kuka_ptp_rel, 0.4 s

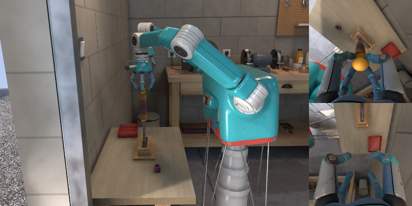R joints 119 62 -76 93 -59 105 -70, 434 -202 373, -1 0 -100, 65 -76 0, 60, tips 0 -37 123, 36 0 123, 0 36 123, -36 0 123. L joints 135 33 -102 74 -44 85 57, 460 24 329, 0 0 -100, 100 -5 0, 34, tips 0 24 123, 25 0 123, 0 -24 122, -23 0 122. Torso joints 320. Base. Camera 462 1248 604, -4 -96 -27, -100 5 -2

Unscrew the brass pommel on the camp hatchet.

R: GRIP(60.4)
L: PTP_REL {A1 5.82, A2 -1.89, A3 -10.21, A4 -0.09, A5 8.99, A6 -4.20, A7 45.85}
L: GRIP(19.2)
L: SET_thumb({thumb_x 0.0, thumb_y -1.1, thumb_z -0.5})
L: SET_index({index_x -1.5, index_y 0.0, index_z -1.0})
L: SET_middle({middle_x 0.0, middle_y 1.5, middle_z -1.0})
L: SET_ring({ring_x 1.5, ring_y 0.0, ring_z -1.0})
